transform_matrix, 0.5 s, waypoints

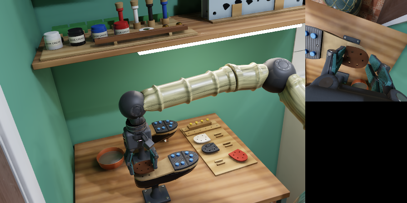R 543 348 164, 1 0 -100, 3 100 0, 68. Base. Camera -200 464 792, 86 -20 -46, -28 -96 -10
matrix: -1.000 0.028 0.005 0.543 0.028 1.000 -0.003 0.348 -0.005 -0.003 -1.000 0.164; gripper: 0.068
base: 0.000 0.000 0.000

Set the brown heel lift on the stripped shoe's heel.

matrix: -0.999 0.038 0.005 0.542 0.038 0.999 -0.005 0.347 -0.005 -0.004 -1.000 0.161; gripper: 0.064
